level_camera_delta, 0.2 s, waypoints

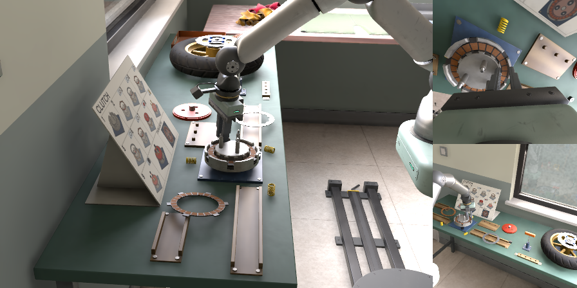R 27 626 1324, -7 99 13, -45 -15 88, 18. Base. Camera 700, 1 44 90, 100 -2 0

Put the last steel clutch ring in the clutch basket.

R500500500500500500511 B500500500
